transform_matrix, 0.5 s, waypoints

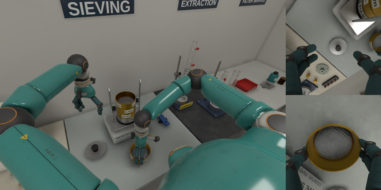R 368 36 35, -1 2 -100, -83 56 1, 98, tips 0 -58 146, 12 57 147, -12 57 147. L 566 201 225, 0 0 -100, -72 -70 0, 78, tips 0 52 146, 12 -44 147, -12 -42 146. Base. Camera 12 249 729, 67 -40 -63, -49 -87 4
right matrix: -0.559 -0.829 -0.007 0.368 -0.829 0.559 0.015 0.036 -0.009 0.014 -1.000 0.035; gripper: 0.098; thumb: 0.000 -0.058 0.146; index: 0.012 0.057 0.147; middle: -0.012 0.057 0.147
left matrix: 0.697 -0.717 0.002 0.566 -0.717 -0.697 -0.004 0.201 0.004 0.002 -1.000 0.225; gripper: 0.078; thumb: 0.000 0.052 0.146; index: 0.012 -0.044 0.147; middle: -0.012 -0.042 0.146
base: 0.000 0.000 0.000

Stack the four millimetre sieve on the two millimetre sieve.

right matrix: -0.562 -0.827 -0.003 0.371 -0.827 0.562 0.016 0.035 -0.012 0.012 -1.000 0.060; gripper: 0.082; thumb: 0.000 -0.043 0.147; index: 0.012 0.044 0.148; middle: -0.012 0.044 0.148
left matrix: 0.697 -0.717 0.002 0.566 -0.717 -0.697 -0.004 0.201 0.004 0.001 -1.000 0.225; gripper: 0.051; thumb: 0.000 0.035 0.146; index: 0.012 -0.030 0.147; middle: -0.012 -0.031 0.146
